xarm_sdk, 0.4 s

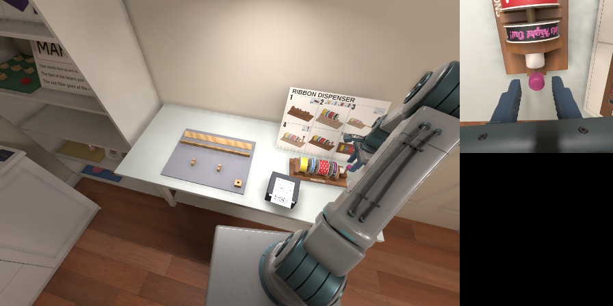R 483 -310 906, 1 1 -100, 100 -9 1, 36. Base. Camera -2 157 1567, 60 6 -80, 10 -99 0
arm.set_servo_cartesian([482.5, -310.4, 905.5, 179.6, -0.3, 84.8])
arm.set_gripper_position(280)
base.move(0.0, 0.0, 0.0)

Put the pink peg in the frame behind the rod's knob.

arm.set_servo_cartesian([454.0, -305.6, 973.5, 179.6, -0.3, 84.8])
base.move(-0.1, 0.0, 0.0)
